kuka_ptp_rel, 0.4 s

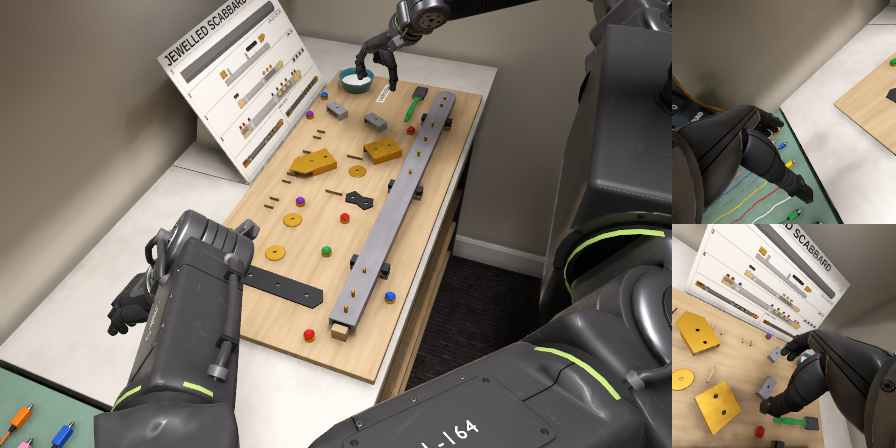R joints 120 88 -132 110 57 -53 55, 480 -458 173, -1 1 -100, 94 -35 -1, 64, tips 13 1 104, 20 78 105, 5 78 105, -8 34 56, -18 32 50. L joints 114 56 -123 121 56 -58 77, 513 210 213, 0 0 -100, -100 0 0, 81, tips 13 10 103, 18 -89 104, 3 -90 105, -11 -90 102, -24 -88 86. Torso joints 735. Base. Camera 184 463 744, 28 -64 -71, -93 -37 -3

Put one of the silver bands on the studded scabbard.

R: PTP_REL {A1 -21.34, A2 -6.62, A3 9.00, A4 -13.90, A5 -4.05, A6 10.76, A7 8.99}
R: GRIP(64.9)
R: SET_little({little_x -0.3, little_y 1.1, little_z 0.1})
L: PTP_REL {A1 -4.62, A2 3.97, A3 2.08, A4 0.73, A5 -3.62, A6 0.34, A7 -1.63}
SET_torso({t1 0.9})
